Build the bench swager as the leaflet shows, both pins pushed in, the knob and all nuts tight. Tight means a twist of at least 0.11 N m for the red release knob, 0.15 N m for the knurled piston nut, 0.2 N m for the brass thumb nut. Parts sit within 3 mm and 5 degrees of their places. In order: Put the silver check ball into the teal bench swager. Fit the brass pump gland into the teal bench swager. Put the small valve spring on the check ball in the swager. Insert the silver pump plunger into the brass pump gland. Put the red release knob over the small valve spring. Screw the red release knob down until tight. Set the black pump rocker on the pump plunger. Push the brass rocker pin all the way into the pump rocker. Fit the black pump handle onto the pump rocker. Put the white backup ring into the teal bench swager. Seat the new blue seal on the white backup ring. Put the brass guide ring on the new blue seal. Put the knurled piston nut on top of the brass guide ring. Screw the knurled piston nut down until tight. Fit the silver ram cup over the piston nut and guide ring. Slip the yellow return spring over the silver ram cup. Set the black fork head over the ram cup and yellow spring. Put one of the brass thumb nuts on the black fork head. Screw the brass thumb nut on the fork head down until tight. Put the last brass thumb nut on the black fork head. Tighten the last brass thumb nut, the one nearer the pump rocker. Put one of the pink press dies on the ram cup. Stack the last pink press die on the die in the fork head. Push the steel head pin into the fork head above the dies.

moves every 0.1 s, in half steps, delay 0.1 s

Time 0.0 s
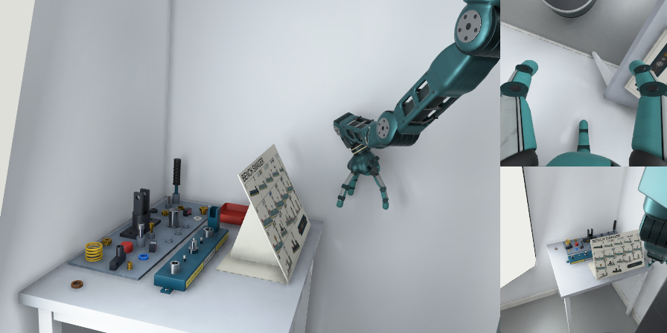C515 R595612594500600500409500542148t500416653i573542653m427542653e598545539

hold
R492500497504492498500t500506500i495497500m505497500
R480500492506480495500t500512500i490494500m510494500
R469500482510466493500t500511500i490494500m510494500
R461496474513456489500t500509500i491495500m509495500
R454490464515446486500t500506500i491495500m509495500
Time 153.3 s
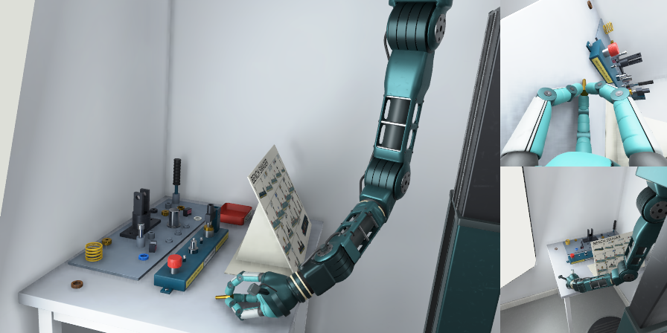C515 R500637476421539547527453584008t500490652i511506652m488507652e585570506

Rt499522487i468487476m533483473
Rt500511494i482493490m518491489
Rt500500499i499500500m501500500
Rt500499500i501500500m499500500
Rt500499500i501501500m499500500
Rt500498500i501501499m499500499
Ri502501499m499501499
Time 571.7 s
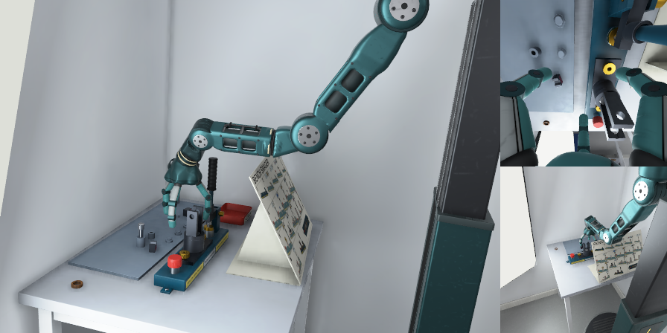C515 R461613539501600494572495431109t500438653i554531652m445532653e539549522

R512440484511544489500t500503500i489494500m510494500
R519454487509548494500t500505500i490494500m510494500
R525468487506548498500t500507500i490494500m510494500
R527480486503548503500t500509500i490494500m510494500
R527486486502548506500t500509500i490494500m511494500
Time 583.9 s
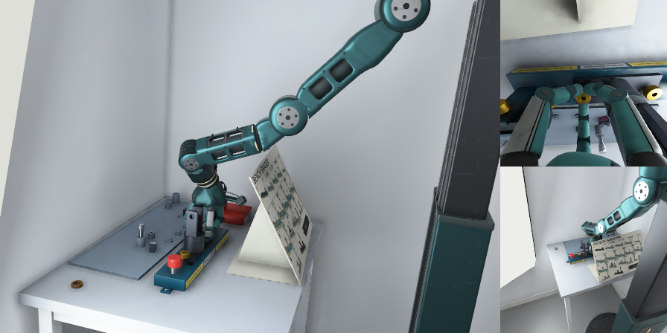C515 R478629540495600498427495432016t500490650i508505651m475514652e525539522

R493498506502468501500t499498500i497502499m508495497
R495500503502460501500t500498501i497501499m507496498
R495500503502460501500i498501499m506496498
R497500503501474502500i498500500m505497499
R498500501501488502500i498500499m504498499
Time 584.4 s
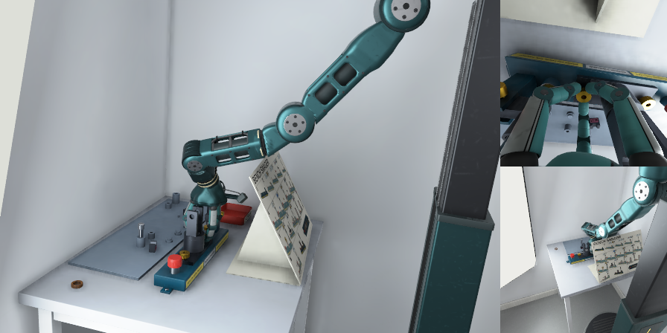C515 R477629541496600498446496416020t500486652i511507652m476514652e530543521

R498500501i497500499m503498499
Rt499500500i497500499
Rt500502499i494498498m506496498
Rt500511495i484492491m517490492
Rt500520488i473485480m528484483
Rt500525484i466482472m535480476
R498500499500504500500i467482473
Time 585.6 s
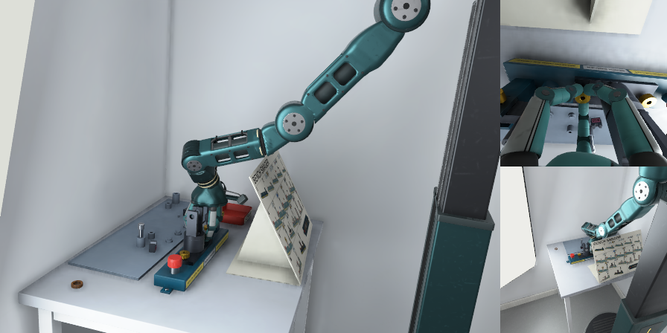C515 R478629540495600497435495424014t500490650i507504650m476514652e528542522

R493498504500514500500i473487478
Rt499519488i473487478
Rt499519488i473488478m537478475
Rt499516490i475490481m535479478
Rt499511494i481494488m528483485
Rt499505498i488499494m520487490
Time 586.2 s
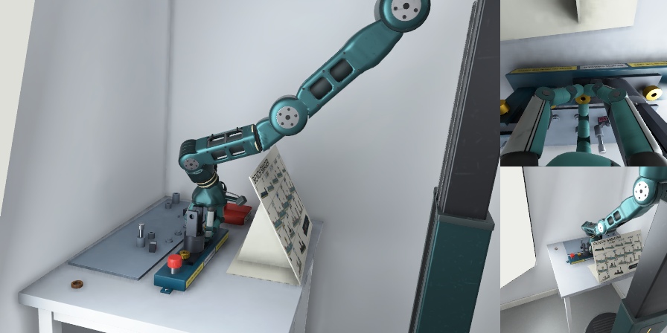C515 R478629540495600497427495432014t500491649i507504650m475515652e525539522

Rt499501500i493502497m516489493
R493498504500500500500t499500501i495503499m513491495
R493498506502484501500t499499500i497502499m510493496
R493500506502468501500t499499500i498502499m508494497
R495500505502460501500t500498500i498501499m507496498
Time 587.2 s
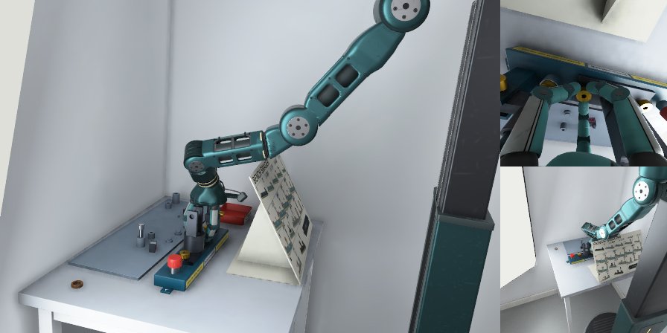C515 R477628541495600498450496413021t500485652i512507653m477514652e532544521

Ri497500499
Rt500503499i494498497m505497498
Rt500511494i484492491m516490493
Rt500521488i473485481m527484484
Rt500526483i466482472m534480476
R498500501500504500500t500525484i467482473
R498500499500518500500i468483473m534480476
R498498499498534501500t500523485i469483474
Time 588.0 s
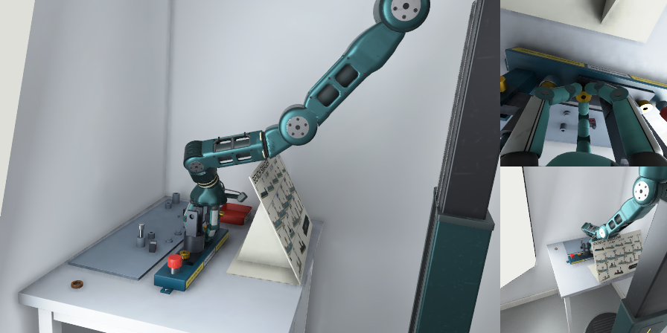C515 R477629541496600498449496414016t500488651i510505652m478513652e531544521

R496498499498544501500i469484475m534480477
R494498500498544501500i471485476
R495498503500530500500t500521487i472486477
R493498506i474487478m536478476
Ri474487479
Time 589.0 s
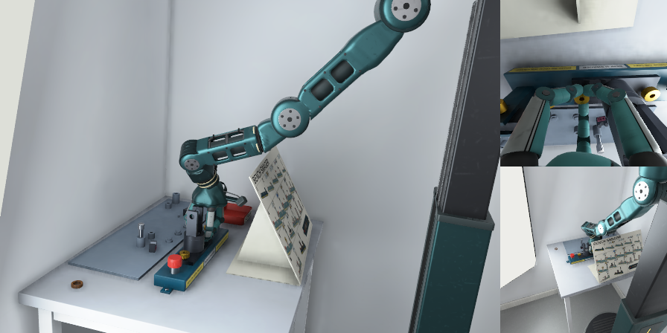C515 R478629540495600497428494431013t500490649i506503650m475514652e526540522

Rt499517490i478490483m532480480
Rt500507496i490496494m515491494
Rt500499500i501500500m500500501
Rt500499500m499500500
Rt500498500i501501500m499500500
Rt500498500i501501499m499500499
Rt500495500i504502499m498501499
Rt500484502i517510501m492505500
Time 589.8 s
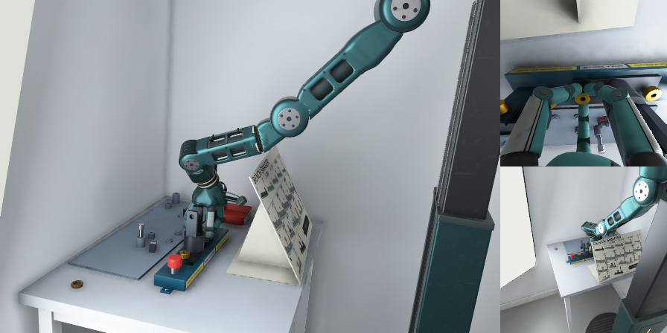C515 R478629540495600497427495432019t500488650i508505651m472516653e526540522

Rt500483502i522513501
Ri518510501m495503500
Rt500493501i509505501m499500500
Rt500498501m502499500
Rm504498500
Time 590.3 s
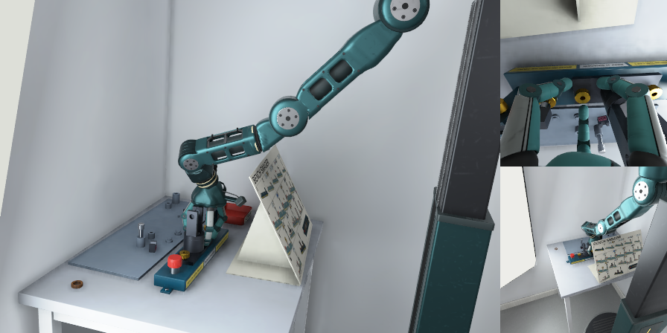C515 R478629540495600497427495432053t500470652i529517652m465520652e526540522

R500500500i499499500m504498500
Ri498499500m504498500
Ri498499500m504498500
Ri498499501m504498500
Ri498499501
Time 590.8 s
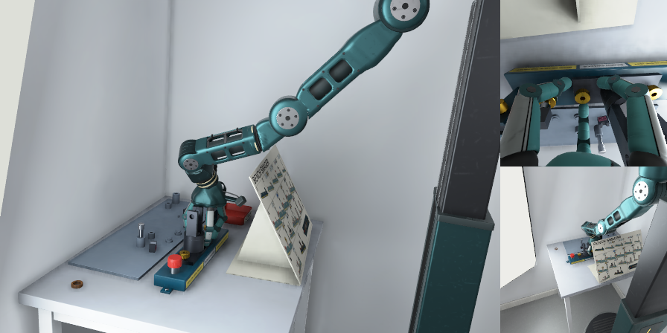C515 R478629540495600497427495432049t500469653i528516652m470517652e525540522

R500500500500498500500
R499500504502478499500i499499500
R496498507504450501500
R497490505502454501500
R499482502502478501500
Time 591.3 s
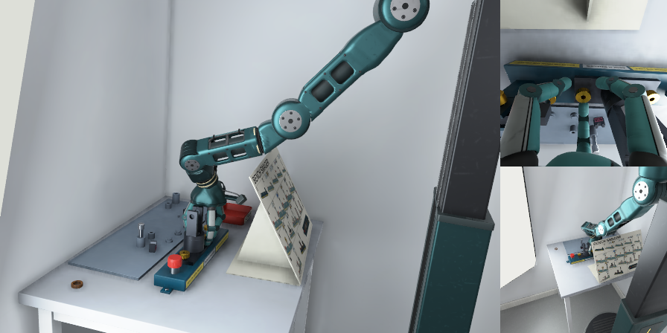C515 R477629541495600498439495421046t500469653i527516653m473516652e528542521

R499476502
R500476500500500500500
R500484500
hold
hold
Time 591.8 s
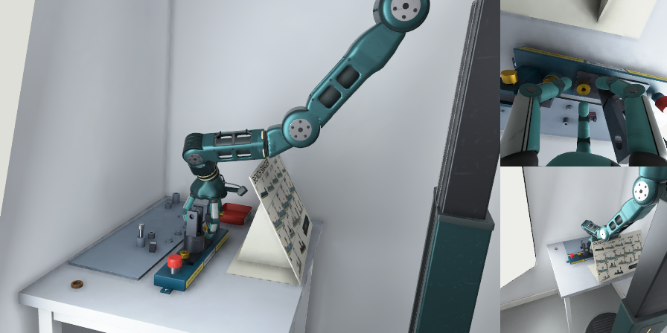C515 R477624541495600498447496415046t500469653i527515653m473516652e533546521

R503482495498500501500
R504460491497500503500
R503442489495500503500
R503432489493500504500
R499428490493498506500
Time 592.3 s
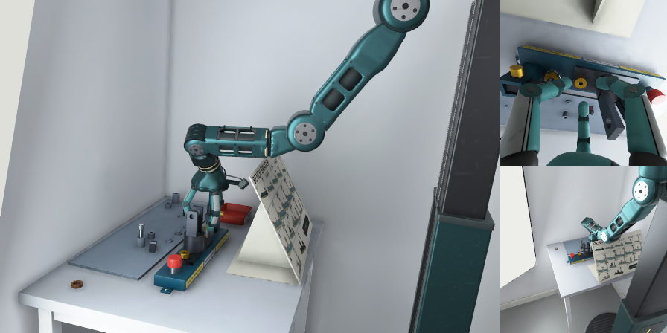C515 R477617540494600496447493415046t500469653i527515653m473516652e537548520

R493432489492498508500
R480440487491498513500
R467454484492502515500
R451476488495510514500
R440496493499518511500
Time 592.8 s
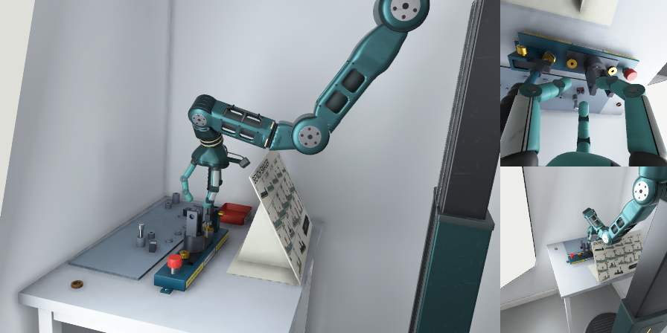C515 R474600536485598489449482416046t500469653i527515653m473516652e539549520

R441518505505520509500
R452536515510520506500
R468552521514516505500
R479556522514512505500
R489550520514510505500
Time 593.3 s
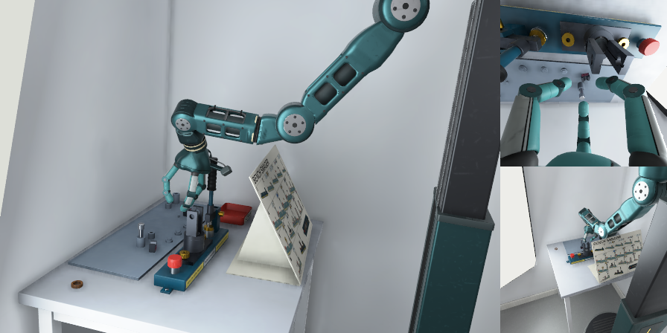C515 R461606538477597497438483424046t500469653i527515653m473516652e529543520

R492540515512506505500
R496524507507504502500
hold
hold
hold
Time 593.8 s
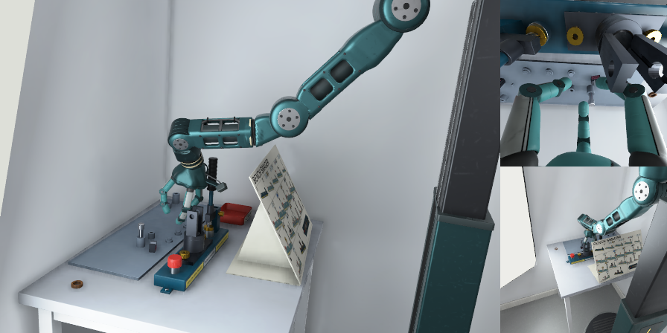C515 R458615542474596506434487426046t500469653i527515653m473516652e525540520

B504500500
B516500500
B533500500
B546500500
B551500499
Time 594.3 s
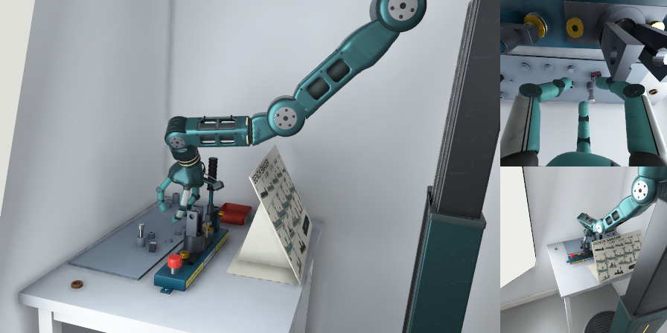C515 R454613543473596506434486426046t500469653i527515653m473516652e520540522

B547500499
B536500499
B518500500
hold
hold
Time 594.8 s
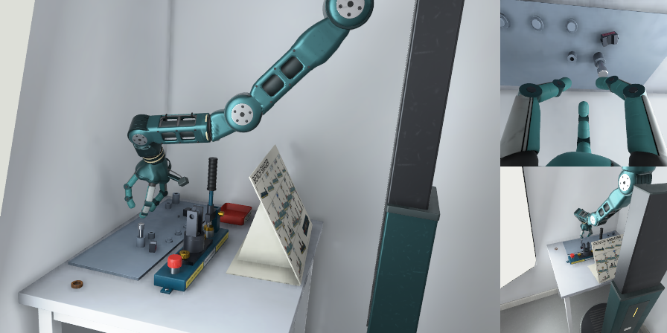C515 R432616551475597505434487426046t500469653i527515653m473516652e500540529

hold
hold
hold
hold
hold
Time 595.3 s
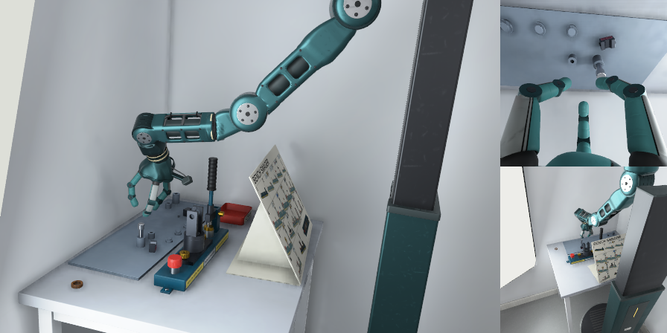C515 R434615550474596506434487426046t500469653i527515653m473516652e501540529

hold
hold
hold
R498502501498512501500t500504500i497498500m503498500
R501504498497524503500t500506498i492495497m507496498
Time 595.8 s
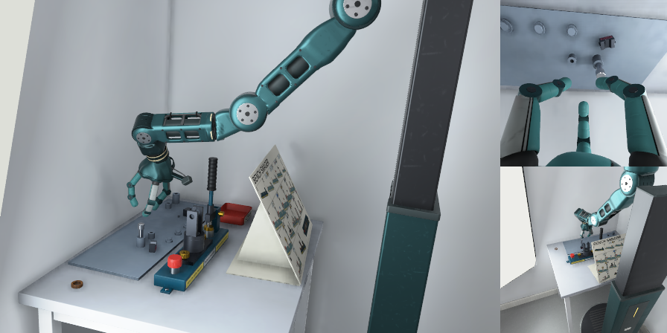C515 R434614550474596506434487426046t500469653i527515653m473516652e501540529

R505502495495538503500t500502500i498499500m501499500
R508502492493548504500t500504499i494497498m505497499
R506502492489558507500t500499501i502501501m499501501
R508504492489566507500
R508504490488570507500
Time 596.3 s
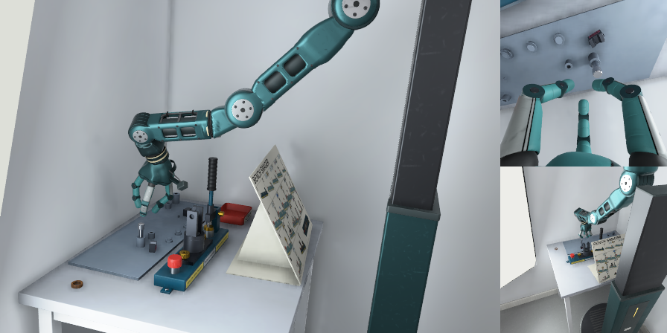C515 R435615548473596510413480454034t500474652i521512651m478513652e498538529

R506504490488572507500
R508506490488572507500
R508504490488572507500
R508504490488572507500
R508504490488572507500
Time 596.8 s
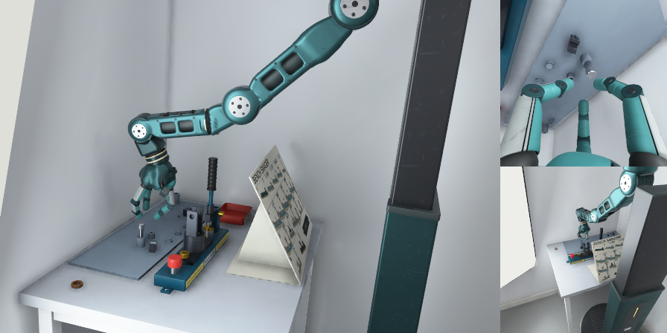C515 R437616546475595516405472517038t500473653i523514652m476514652e497536532

R506506490489574507500
R506506492489572507500
R504506493488572507500
R506506490488572509500
R504504491490572509500
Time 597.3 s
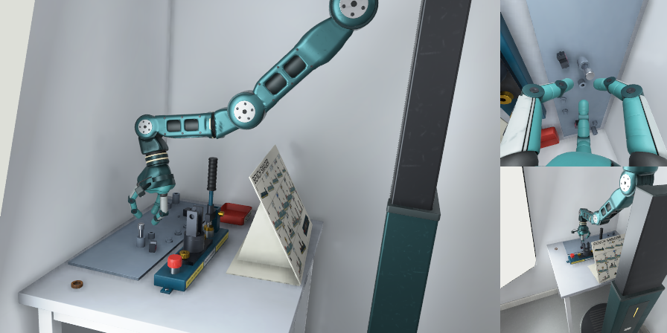C515 R439618544481596521437472573038t500473653i523514652m476514652e501540534

R506506490489572507500
R506506490489574507500
R506506490490574509500
R506506492492572508500
R504506493492572508500
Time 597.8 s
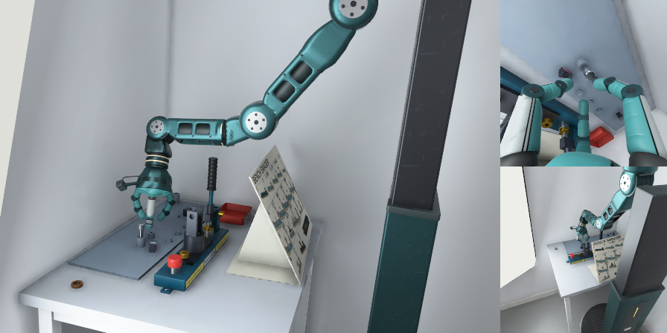C515 R440619541489597522497478597038t500473653i523514652m476514652e510546533

R504506491492572508500
R506506490492572508500
R506506490492572508500
R506508492492570508500
R504512493494560508500
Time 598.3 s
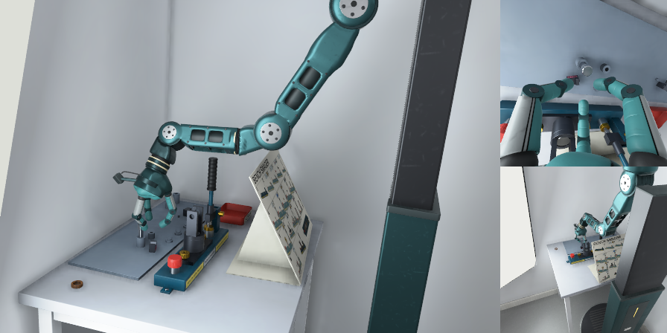C515 R441621539496598520558486580038t500473653i523514652m476514652e518551531

R504516493493550506500
R503524495495536505500
R504532499499522502500
R502522499
R500508500500502500500
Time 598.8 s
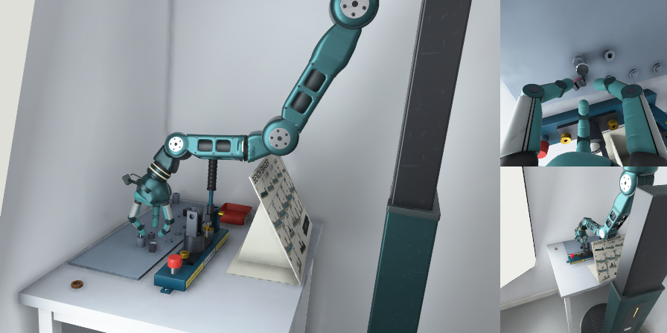C515 R443626537499599516586493551038t500473653i523514652m476514652e522553529

hold
hold
R500512500500498500500
R500524500500496500500
R500530500
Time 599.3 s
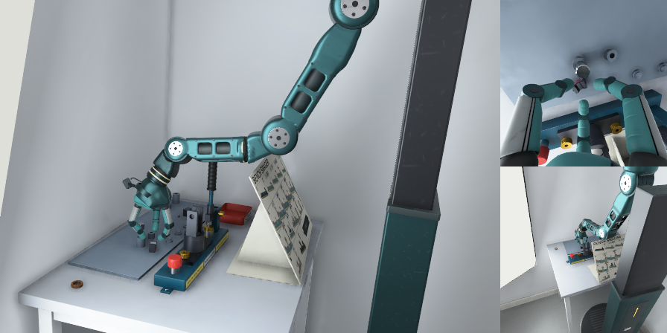C515 R443629537499599516586493551038t500473653i523514652m476514652e522553529

R500528500500498500500
R498524501
R500520500
hold
R500504500
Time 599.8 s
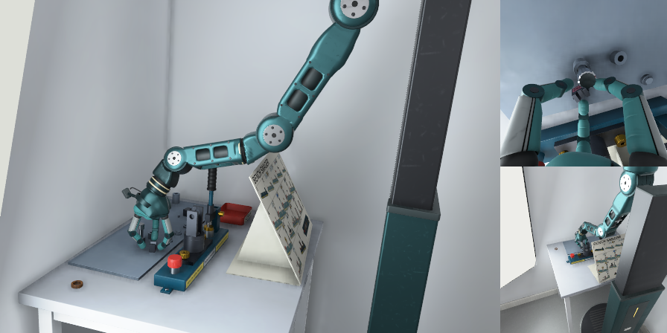C515 R443635537499599516585493552038t500473653i523514652m476514652e519551529

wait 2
Rt500503500i498499500m502499500
Rt500505500i496498500m504498500
Rt500505500
Rt500505500i496498500m504498500
Rt500505500i496498500m504498500
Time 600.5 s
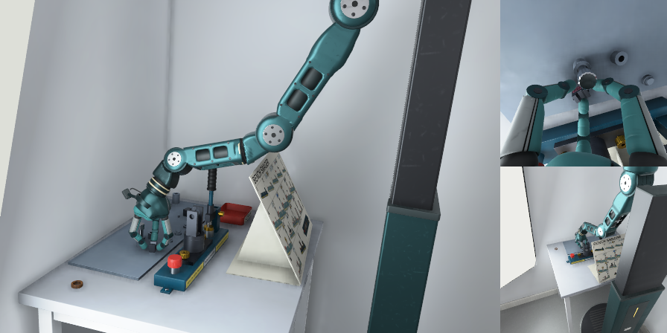C515 R442635537498599516585493552030t500478653i520512652m480512652e519551529

Rt500505500i496498500m504498500
Rt500505500i496498500m504498500
Rt500505500i496498500m504498500
Rt500505500i496498500m505497500
Rt500500499i496497500m500500499
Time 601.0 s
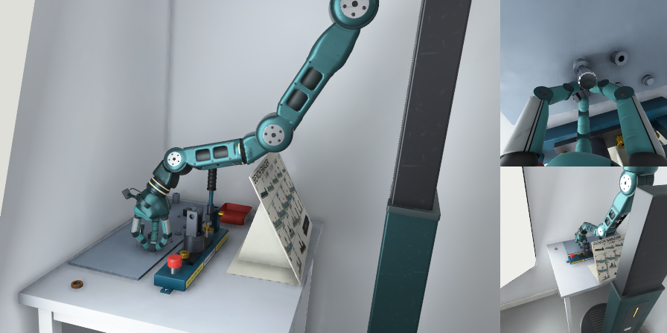C515 R442635537498599516585493552018t500484653i515509653m484509653e519551529

Rt500504498i496498498m505497498
Rt500510495i489494494m513493493
Rt500516492i483490489m519489489
Rt500513494i487493492m515491491
R500498500i488493493m515491492
R500490500
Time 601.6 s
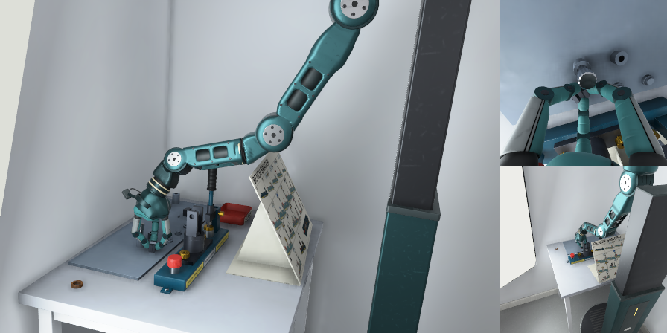C515 R442635537499599516585493552014t500486652i512507651m485509652e519551529

R500480500m515491492
R500470500
R502468499
R500478500t500513493i487493492m517489490
Rt500515493i485491491m519488489
